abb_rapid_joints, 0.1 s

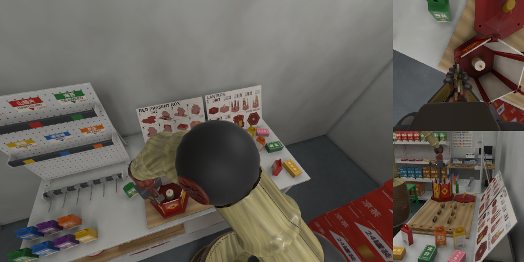R joints -46 4 37 104 0 35 5, 356 340 154, 0 0 -100, 66 -75 0, 2. Torso joints 256. Camera 54 188 945, 66 -8 -75, -11 -99 0
MoveAbsJ [-46.2,4.4,37.1,103.8,0.2,34.6,4.6], vmax, fine, tool0;
g_MoveTo 1.7;
Set_torso [255.6];

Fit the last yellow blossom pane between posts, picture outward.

MoveAbsJ [-46.1,5.0,37.6,103.6,0.4,33.4,4.4], vmax, fine, tool0;
g_MoveTo 0.0;
